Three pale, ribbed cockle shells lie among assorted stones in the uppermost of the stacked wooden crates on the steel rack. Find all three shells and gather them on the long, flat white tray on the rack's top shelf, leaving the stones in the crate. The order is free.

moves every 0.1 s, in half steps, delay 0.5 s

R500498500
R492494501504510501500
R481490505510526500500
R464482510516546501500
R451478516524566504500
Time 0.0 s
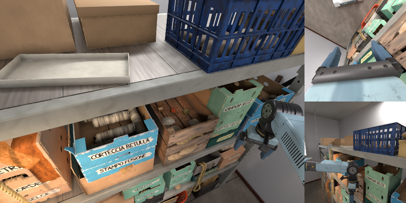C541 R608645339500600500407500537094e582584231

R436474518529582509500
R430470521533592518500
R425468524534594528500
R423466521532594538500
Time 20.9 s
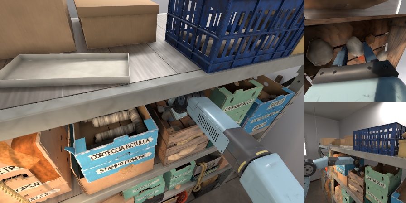C541 R525643388474586544456449574047e573589257

R489504516496500497500
R492504511
R493504507496500497500
R495502505
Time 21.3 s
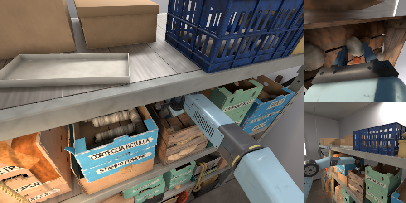C541 R521643394474586544457449574046e572591264

R495500503500498500508
hold
hold
hold
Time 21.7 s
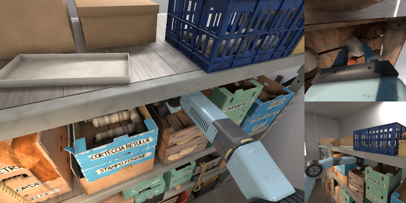C541 R520643397475587543456451575046e571592267

R500498500
hold
hold
R501488496506502503505
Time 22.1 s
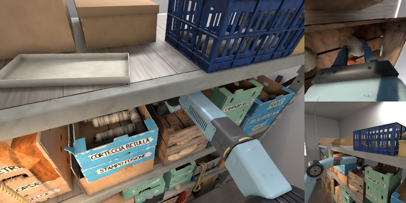C541 R519643397476588542455452575046e570593268

R503478494511502506516
R504468490516500511500
R503468494516502513518
R502476498511514520500
R499486506502526527500
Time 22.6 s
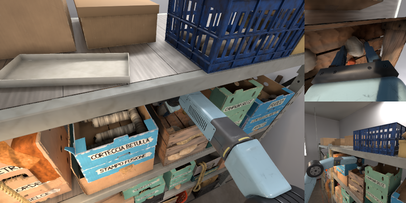C541 R519643398475587543456450575054e570593267

R501492508492540537500
R499494506482550544500
R504496503476554547500
R502498500470554546500
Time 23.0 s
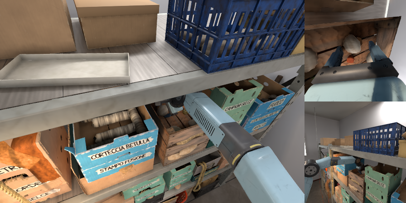C541 R520638397470580551461440570080e572590262

R502504498465556541500
R498510498461554536500
R496518501460552532500
R493522505461550526500
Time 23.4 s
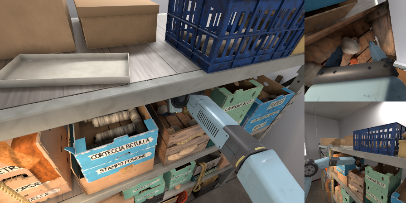C541 R520637398465575555501441581080e573590259

R489524506466544521500
R486524508471536513500
R490520509480524509500
R491514505489514504500
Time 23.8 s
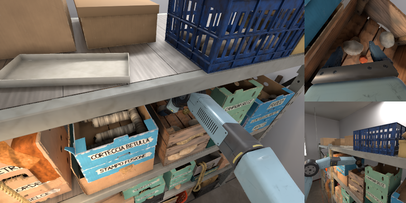C541 R520640398464580549552474581080e571591263

R498506502493508503500
R496502499498504502483
hold
hold
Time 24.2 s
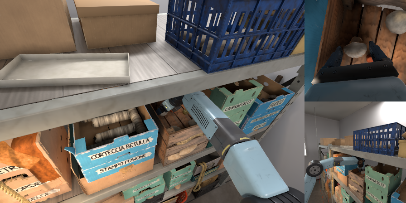C541 R518645400466585540574497567080e567594269

R500498500
hold
hold
hold
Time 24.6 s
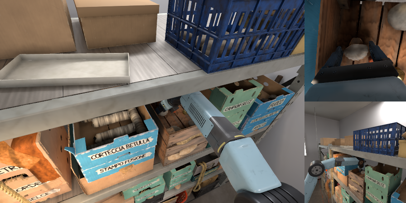C541 R517646400466585540577500564079e566594270

R500494498
R500490498
R498486500504500503500
R498482500505500505500
R500482500505500505500
R500484500505500505500
